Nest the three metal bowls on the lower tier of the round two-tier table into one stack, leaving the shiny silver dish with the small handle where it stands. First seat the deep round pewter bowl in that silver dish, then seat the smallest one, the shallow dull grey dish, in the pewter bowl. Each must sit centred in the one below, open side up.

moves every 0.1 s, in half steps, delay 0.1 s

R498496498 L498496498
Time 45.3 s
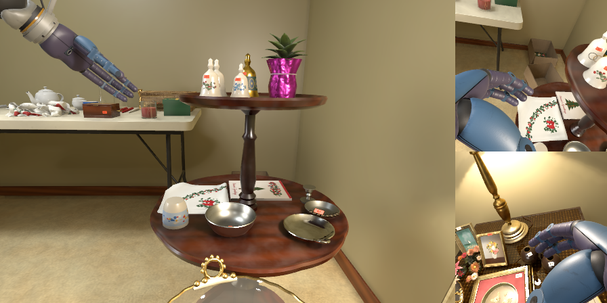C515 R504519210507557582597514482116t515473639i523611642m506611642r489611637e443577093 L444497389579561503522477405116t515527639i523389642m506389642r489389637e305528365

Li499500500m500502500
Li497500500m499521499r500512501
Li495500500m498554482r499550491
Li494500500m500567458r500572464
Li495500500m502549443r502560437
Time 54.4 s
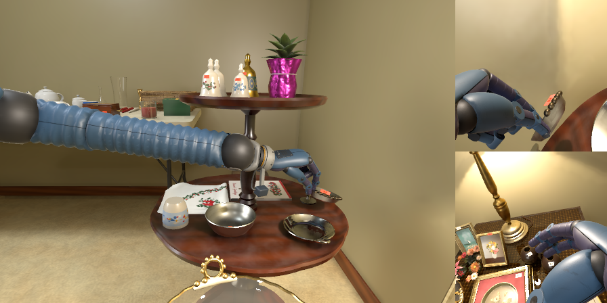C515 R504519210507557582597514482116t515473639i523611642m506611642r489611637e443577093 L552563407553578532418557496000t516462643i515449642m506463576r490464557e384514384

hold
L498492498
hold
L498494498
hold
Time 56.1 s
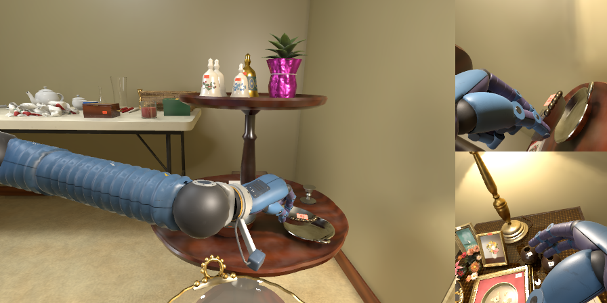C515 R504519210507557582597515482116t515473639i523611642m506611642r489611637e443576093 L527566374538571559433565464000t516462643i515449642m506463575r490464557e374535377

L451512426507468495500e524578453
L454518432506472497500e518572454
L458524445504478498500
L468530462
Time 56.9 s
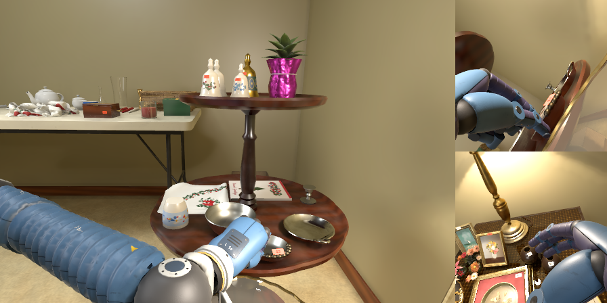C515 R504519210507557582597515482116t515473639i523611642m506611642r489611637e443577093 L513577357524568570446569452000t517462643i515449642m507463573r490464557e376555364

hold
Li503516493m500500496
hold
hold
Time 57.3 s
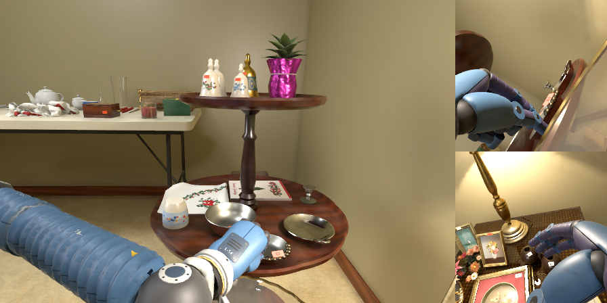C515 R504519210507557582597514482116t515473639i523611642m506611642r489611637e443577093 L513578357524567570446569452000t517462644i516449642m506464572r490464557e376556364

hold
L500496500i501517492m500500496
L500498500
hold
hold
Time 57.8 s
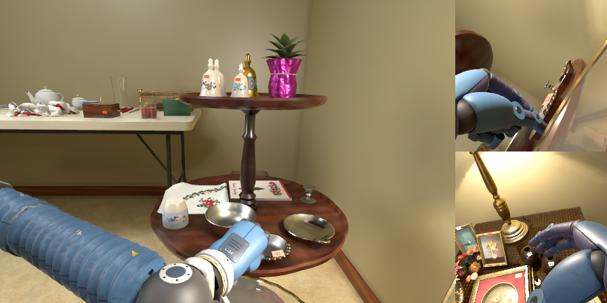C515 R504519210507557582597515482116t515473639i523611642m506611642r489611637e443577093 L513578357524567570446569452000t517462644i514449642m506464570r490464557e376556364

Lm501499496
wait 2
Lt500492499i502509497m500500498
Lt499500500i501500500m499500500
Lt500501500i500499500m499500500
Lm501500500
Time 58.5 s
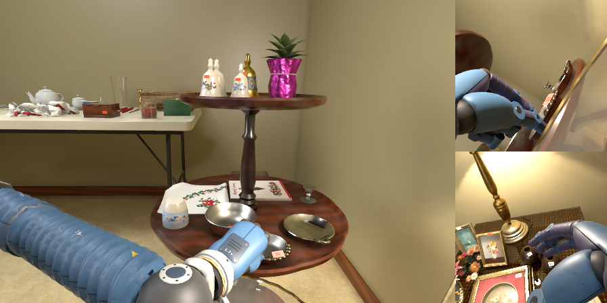C515 R504519210507557582597515482116t515473639i523611642m506611642r489611637e443577093 L513579357524567570446569452000t517463644i515448643m506464569r490464557e376556364

Lt500501500i500500499m501500499
Li500500499
Lt499506501i500496499m500500499r500500501
Lt498511501i500495500m500500502r500502506
Lt497513501i500496500
Lt496514500i500500501m500500503r501502507
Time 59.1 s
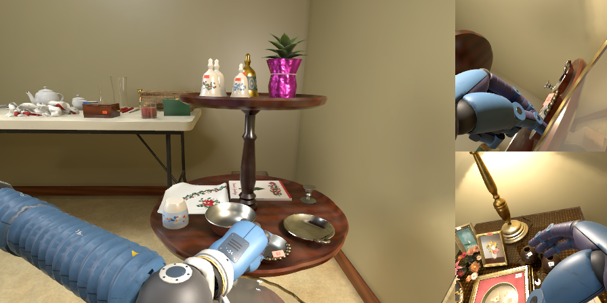C515 R504519210507557582597514482116t515473639i523611642m506611642r489611637e443577093 L513578357524567570446569452000t517464644i515443642m506464570r490465559e376556364

L497494496t496515500i500502500m500500503r501502506
L493484491t496516499i500503500m500500503r501502506
L489470493498502498500t497515498m500500503e497486512
L484458500495504495500t497514498m500500504r500501502
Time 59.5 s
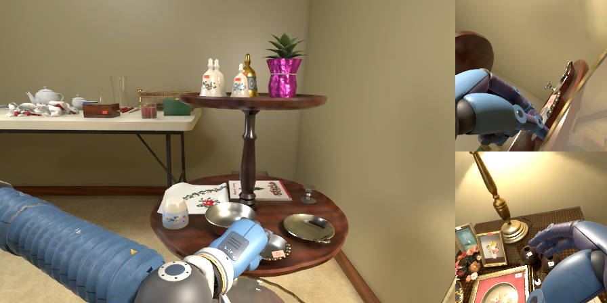C515 R504519210507557582597515482116t515473639i523611642m506611642r489611637e443577093 L513577356524567570446569452001t515470645i515443643m506466573r492468568e376556364

L482450518491506493500t498514498i500498500
L481444540487508488500t499503499m500500504
L480444550486510486500t500499499m500499504e450428546
L480448548486510484500m500499504e450422546
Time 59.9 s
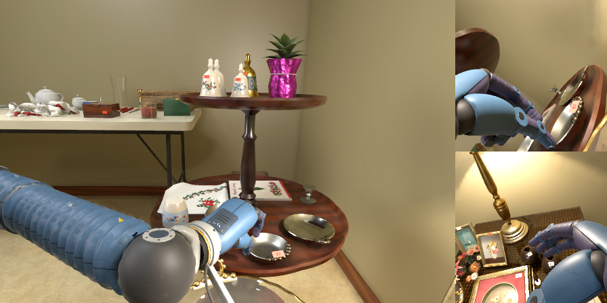C515 R504519210507557582597514482116t515473639i523611642m506611642r489611637e443577093 L510568360530570565447569450009t515479644i515441643m506467576r492469570e370547370

L486458535489508489500m500499505
L492478517
L498490504498500498500m500499504
hold
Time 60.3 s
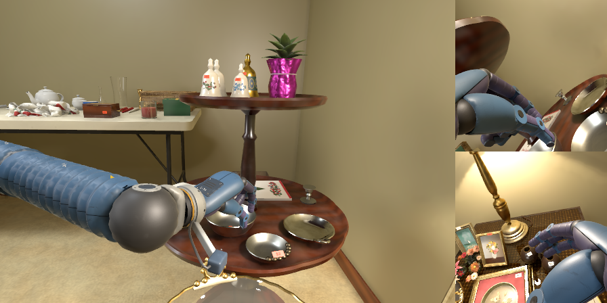C515 R504519210507557582597514482116t515473639i523611642m506611642r489611637e443577093 L508561367539572557450569448005t516474644i515440643m506467579r492469570e363534377

L498496498500500500500m500499503
L498496498
Lt499508499i500493501m500499507r500500501
Lt499522500i500476503m499493528r499500516
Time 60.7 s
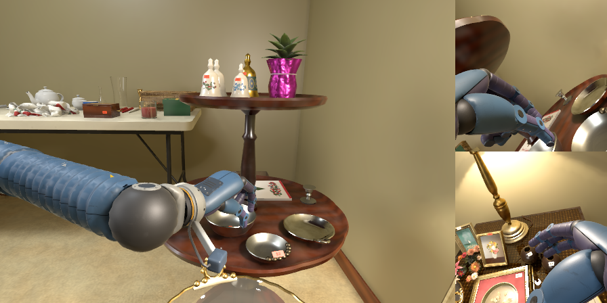C515 R504519210507557582597514482116t515473639i523611642m506611642r489611637e443577093 L508561367539572557450569447006t516473644i515440643m506466580r492469570e363535377

Lt500536498i503467502m498469552r498485546
Lt500540495i504463499m500433553r497449562
Lt501528495i503473496m500433532r499423546
Lt499521494i505484497r500445519
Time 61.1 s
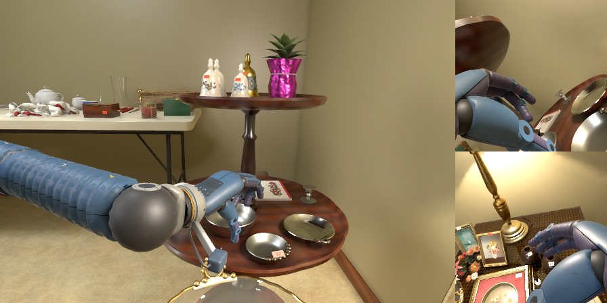C515 R504519210507557582597514482116t515473639i523611642m506611642r489611637e443577093 L508561367539572557450569447089t516513642i518399645m505418641r489437630e363535377

Lm501483500r501476501
Lt499506498m501494499r500489499
L498496500t500494502i501501500m501499499r500500499
L488496503495502495500t500478504i500505500m500505499r500506500
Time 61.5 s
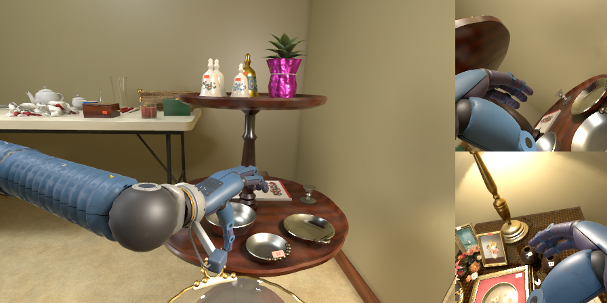C515 R504519210507557582597514482116t515473639i523611642m506611642r489611637e443577093 L508561367539572557450569447116t515528637i523389642m506389643r489393638e363535377

L475498509489506491500t500476504i500508500m500508499r500512500
L466500512488510486500t499479504i500510500m500510500r500511500e453438525
L464500512486512484500t500488502i500510500m500510500r500510500
L464500512482512484500t500496498i500510500m500511500r500510500e435474504
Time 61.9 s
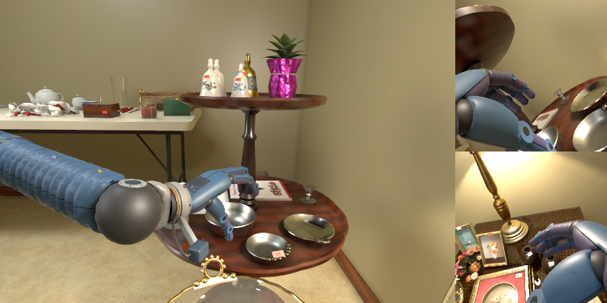C515 R504519210507557582597514482116t515473639i523611642m506611642r489611637e443577093 L504562368547573550452569445085t515499647i523399642m506399642r489406637e356528380

L462504512478512481500t500510496i500510500m500511500r500510500e410532477
L458504517478514479500t500506498i500511500m500511500r500511500e397564455
L455502519479514477500t500505496i500511500m500510500r500511500e393560451
L453504519479514477500t500497498i500511500m500510500r500511500e401546452
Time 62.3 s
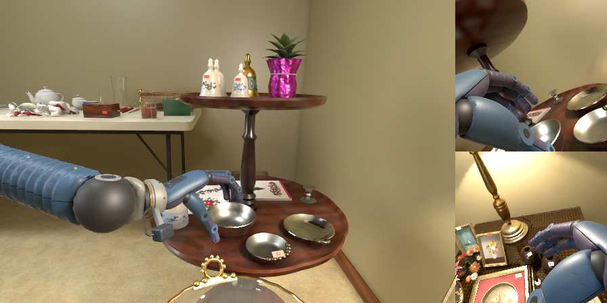C515 R504519210507557582597515482116t515473639i523611642m506611642r489611637e443577093 L497563370561572533456566439078t515506643i523413642m506414642r490420638e339529377

L453504519479514477500t500495501i500510500m500511500r500511500e407540451
L453504519480514479500t500492502i500510500m500511500r500511500
L462504516484512484500t500490502i500511500m500511500r500510500
L473500511487508488500t500489501i500511500m500511500r500505500
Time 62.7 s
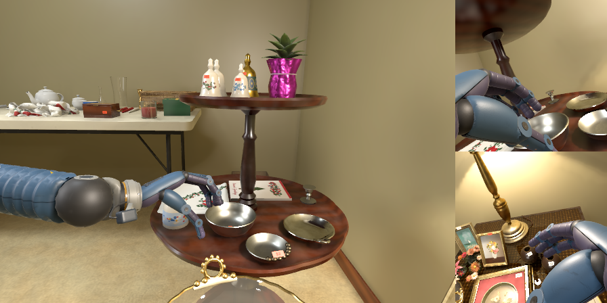C515 R504519210507557582597515482116t515473639i523611642m506611642r489611637e443577093 L488564373574566516459562434058t515500643i523427642m506427642r490434638e319537367

L485500504t500489501i500511500m500511500r500504500
Lt500489501i500505500m500505500
Lt500489501i500505500m500504500
Lt500489500
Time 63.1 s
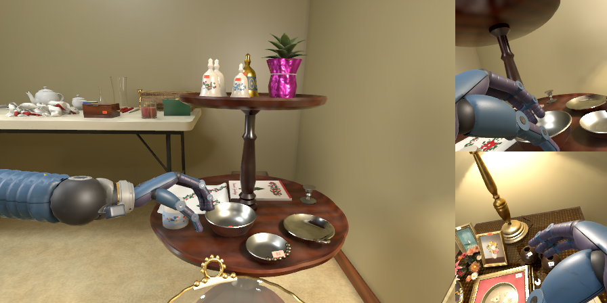C515 R504519210507557582597515482116t515473639i523611642m506611642r489611637e443577093 L486565374576563511459561432033t515486645i523438642m506439642r490440638e313540362

Lt500499500i500503499m500503499
Lt500494500i500505498m500503498
L512502501500500498500t500499500i501500500m501500500
L529512508t500497500i500500501m500500501e534514506
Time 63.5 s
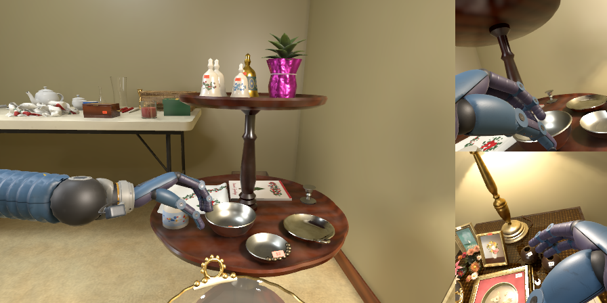C515 R504519210507557582597514482116t515473639i523611642m506611642r489611637e443577093 L486565374577563511459561432021t515478645i523443641m506442641r490440638e313540362

L533522512i500497501m500498501r500499500e536516506
L523526513t500499500m500499500r500500499e526520499
L511528509i500499500r500500499e515524492
L505524509t500501500i500501500m500501500r500501500e509520491
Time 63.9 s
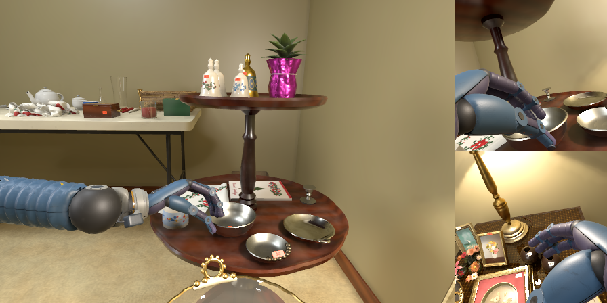C515 R504519210507557582597515482116t515473639i523611642m506611642r489611637e443577093 L492571377577563511460561432022t515477645i523440642m506440642r490440637e318544363

R498496498 L503516506t500497500i500504500m500504500r500504501
L500508502t500496500i500505500m500505500
L498502498i500505500m500505500r500505500
L498500498t500496499i500505500m500505500r500506500
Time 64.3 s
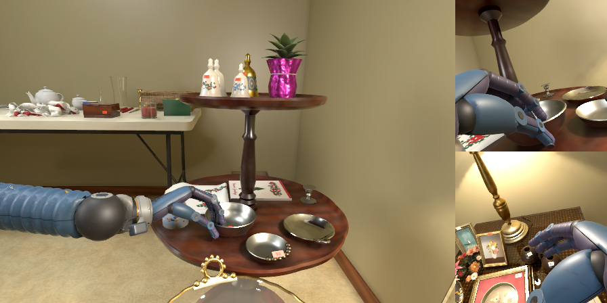C515 R504519210507557582597514482116t515473639i523611642m506611642r489611637e443577093 L492574378577563511460562432015t515474645i523445642m506445642r490443638e319547361

L498500498t500496499i500505500m500505500
L498500500t500496500i500501500m500505500r500505500
Lt500495500m500505500r500506500
Lt500495500m500505500r500501499
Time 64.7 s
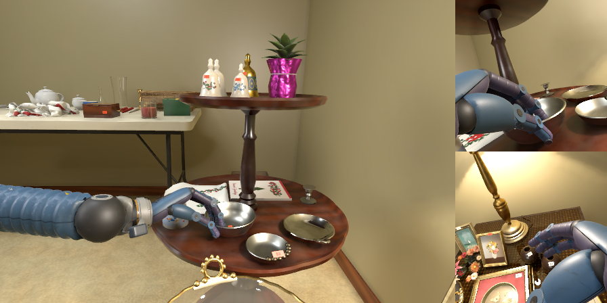C515 R504519210507557582597514482116t515473639i523611642m506611642r489611637e443577093 L492575378577563511460562432005t515469644i523448643m506451642r489449638e319548361

Lt500501500i500502500m500501500r500502499
Lt500493500i499506498m500501499r500503498
Lt501485499i498509496m500503497
L498492498t501486499i499507497
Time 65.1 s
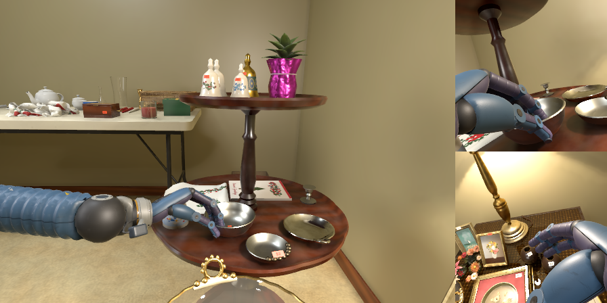C515 R504519210507557582597515482116t515473639i523611642m506611642r489611637e443577093 L492575378577563511460562432002t515468644i523449642m506453642r489450638e319548361

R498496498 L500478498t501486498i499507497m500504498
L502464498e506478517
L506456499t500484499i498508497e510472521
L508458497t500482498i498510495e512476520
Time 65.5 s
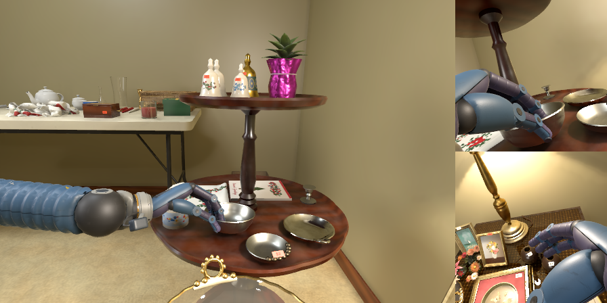C515 R504519210507557582597514482116t515473639i523611642m506611642r489611637e443577093 L493571378577563511460561432001t516467644i523449642m507454641r489451637e320545362

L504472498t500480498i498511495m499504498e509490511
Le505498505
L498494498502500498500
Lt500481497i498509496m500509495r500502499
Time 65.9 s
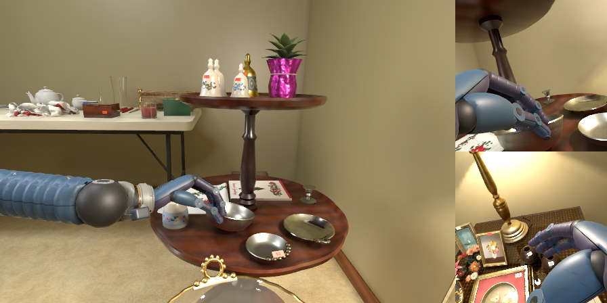C515 R504519210507557582597515482116t515473639i523611642m506611642r489611637e443577093 L494567378577563511460561432000t515464644i523452641m506452643r489452637e321542365

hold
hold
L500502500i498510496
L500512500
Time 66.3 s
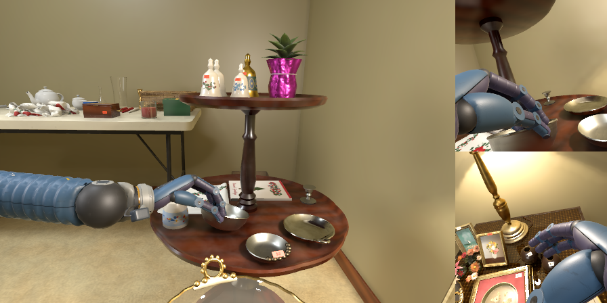C515 R504519210507557582597514482116t515473639i523611642m506611642r489611637e443577093 L494567378577562512460562432000t516463644i523452641m506453642r489454636e321543365

L500520500
L498524498t500484498i497508497m499508496
L498516498t500493499i499503498m500504498
Lt501500500i500499500m500501500
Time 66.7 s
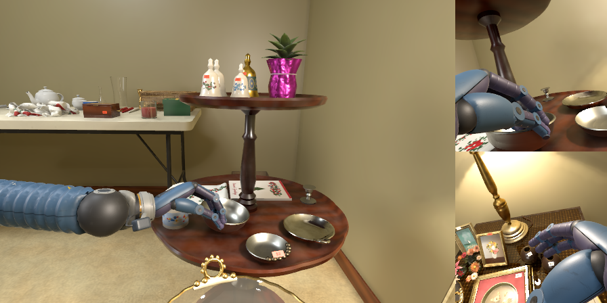C515 R504519210507557582597514482116t515473639i523611642m506611642r489611637e443577093 L494572377577562512460562433000t515463644i523453641m506453643r489454636e321546362

L500498500m500500499r500499500
Lt499500500i500499500m500499499
Lt499500500m500499499r500498500
Lt499502501i500498500m500498500r500497500
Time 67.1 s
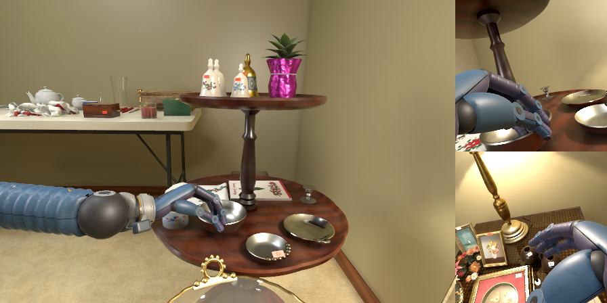C515 R504519210507557582597514482116t515473639i523611642m506611642r489611637e443577093 L494572378577562512460562433000t516465644i524451641m506451642r489453636e321547362

Lt499506501i500494500m500494500r500494500
Lt499511501i501489501m500489500r500490501
Lt499512500i499487500m500488499r500489501
Lt500508500i499493501m500493500r500492501
